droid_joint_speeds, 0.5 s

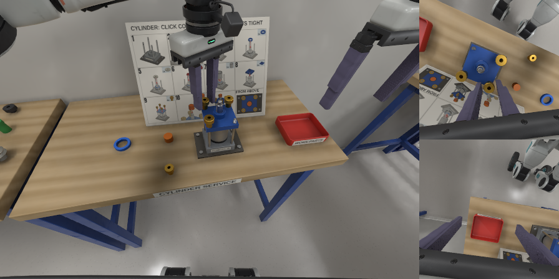R joints 123 54 -104 94 -70 102 -153, 455 -312 197, 0 0 -100, -21 98 0, 128. L joints 109 8 -97 68 -71 93 -78, 511 17 143, 0 0 -100, -67 74 1, 33. Torso joints 279. Base. Head 0 50. Camera 147 1 424, 64 1 -77, 1 -100 0

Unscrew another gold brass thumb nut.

[0.00, 0.00, 0.00, 0.00, 0.00, 0.00, 0.00, 0.00, -0.04, 0.01, 0.08, 0.01, -0.08, 0.04, -0.90, 0.98, 0.000, 0.000, 0.000, 0.000, 0.00, 0.00]
